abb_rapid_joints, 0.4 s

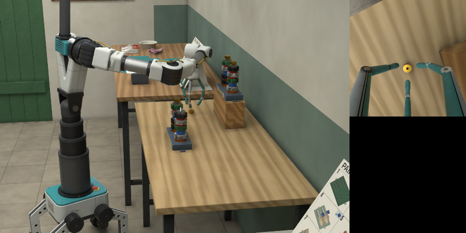R joints 78 48 -71 83 -102 95 -69, 600 -248 53, 0 0 -100, 20 -98 0, 57, tips 0 -35 199, 30 17 199, -30 17 200. Torso joints 302. Base. Camera -896 -2324 917, 52 78 -34, 83 -55 0
MoveAbsJ [78.3,47.6,-71.2,82.6,-101.9,95.1,-69.0], vmax, fine, tool0;
g_MoveTo 57.2;
Set_thumb [0.0,-35.3,199.3];
Set_index [30.3,17.5,199.2];
Set_middle [-30.0,17.5,199.7];
Set_torso [301.6];
Set_base [0.0,0.0,0.0];

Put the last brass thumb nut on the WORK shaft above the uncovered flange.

MoveAbsJ [77.6,47.5,-71.5,82.4,-102.1,94.3,-69.1], vmax, fine, tool0;
g_MoveTo 47.8;
Set_thumb [0.0,-30.3,199.3];
Set_index [26.3,15.5,199.2];
Set_middle [-25.0,14.5,199.7];
Set_base [-0.1,0.1,0.0];
